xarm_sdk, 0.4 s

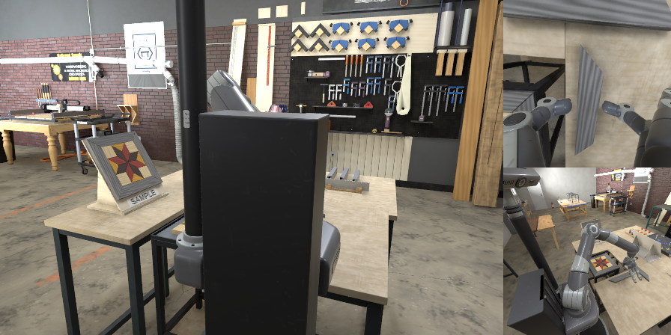R 599 178 55, 0 -6 -100, 4 -100 6, 48, tips 0 -37 159, 30 125 157, 0 35 161, -30 125 157. Base. Camera -599 -188 543, 90 38 -24, 39 -92 1
arm.set_servo_cartesian([599.1, 177.7, 55.3, 176.6, 0.2, 2.5])
arm.set_gripper_position(269)
arm.move_thumb(0.0, -36.7, 158.6)
arm.move_index(30.3, 125.0, 156.8)
arm.move_middle(0.0, 34.7, 160.7)
arm.move_ring(-30.3, 124.5, 157.0)
base.move(0.0, 0.0, 0.0)

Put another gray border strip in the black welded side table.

arm.set_servo_cartesian([601.2, 170.7, 50.0, 175.8, 0.0, 0.9])
arm.set_gripper_position(272)
arm.move_thumb(0.0, -37.1, 158.7)
arm.move_index(30.3, 124.6, 156.4)
arm.move_middle(0.0, 35.0, 160.8)
arm.move_ring(-30.3, 124.8, 156.8)
